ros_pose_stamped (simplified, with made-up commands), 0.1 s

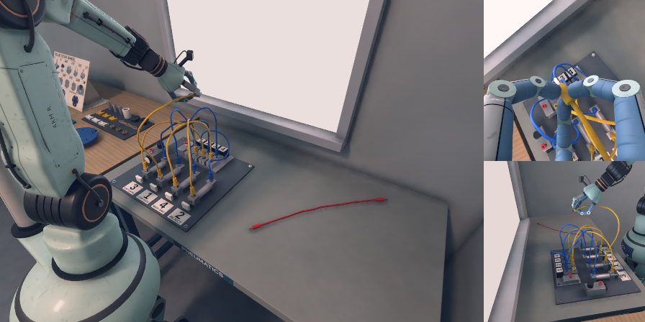R 470 86 347, 66 -20 -72, -72 -42 -55, 11, tips 0 -13 132, 12 6 132, -12 6 131. Base. Camera -125 -522 693, 65 46 -60, 57 -82 -1
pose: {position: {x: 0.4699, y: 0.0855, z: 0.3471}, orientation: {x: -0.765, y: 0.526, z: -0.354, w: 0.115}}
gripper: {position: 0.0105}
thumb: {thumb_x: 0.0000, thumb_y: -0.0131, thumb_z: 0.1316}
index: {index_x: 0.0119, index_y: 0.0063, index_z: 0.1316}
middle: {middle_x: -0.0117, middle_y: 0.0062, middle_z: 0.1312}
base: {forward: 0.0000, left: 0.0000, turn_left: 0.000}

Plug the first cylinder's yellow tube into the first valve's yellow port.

pose: {position: {x: 0.4715, y: 0.0976, z: 0.3481}, orientation: {x: -0.783, y: 0.497, z: -0.356, w: 0.111}}
gripper: {position: 0.0001}
thumb: {thumb_x: 0.0000, thumb_y: -0.0123, thumb_z: 0.1312}
index: {index_x: -0.0004, index_y: 0.0041, index_z: 0.1236}
middle: {middle_x: 0.0003, middle_y: 0.0052, middle_z: 0.1242}
base: {forward: -0.0001, left: -0.0001, turn_left: 0.000}
